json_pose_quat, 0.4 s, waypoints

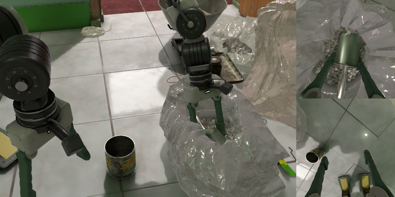R 433 24 239, 0 0 -100, 0 -100 0, 124. L 580 445 79, 36 -20 -91, -49 -87 0, 67. Camera 783 -181 719, -44 65 -62, 83 55 0
{"right": {"position": [0.433, 0.024, 0.239], "rotation": [0.000, -1.000, 0.000, 0.000], "gripper": 0.124}, "left": {"position": [0.580, 0.445, 0.079], "rotation": [0.052, 0.946, -0.246, 0.206], "gripper": 0.067}}

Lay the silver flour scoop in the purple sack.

{"left": {"position": [0.580, 0.444, 0.079], "rotation": [0.053, 0.945, -0.245, 0.208], "gripper": 0.059}}
